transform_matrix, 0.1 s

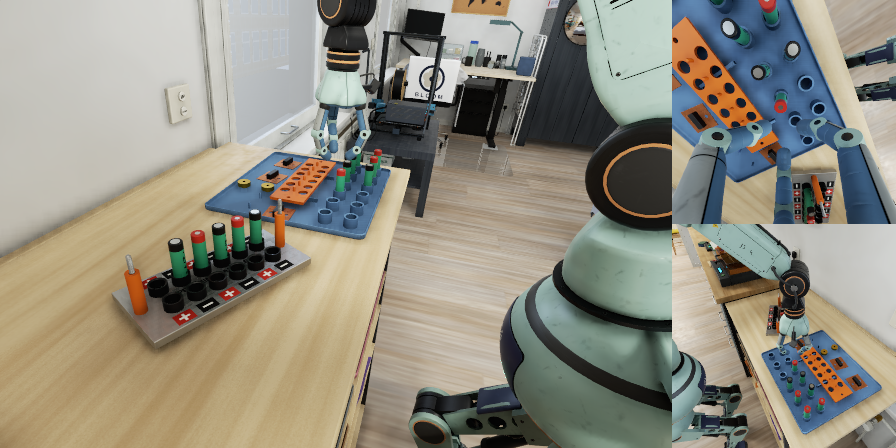R 404 -169 115, 0 1 -100, -57 82 1, 34, tips 0 -25 146, 22 12 146, -22 12 146. Base. Camera 168 508 353, 28 -83 -49, -93 -35 6
matrix: -0.824 -0.567 -0.004 0.404 -0.567 0.824 0.007 -0.169 -0.001 0.008 -1.000 0.115; gripper: 0.034; thumb: 0.000 -0.025 0.146; index: 0.022 0.012 0.146; middle: -0.022 0.012 0.146
base: 0.000 0.000 0.000

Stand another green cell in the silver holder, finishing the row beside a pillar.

matrix: -0.824 -0.566 -0.007 0.400 -0.566 0.824 0.000 -0.189 0.006 0.004 -1.000 0.098
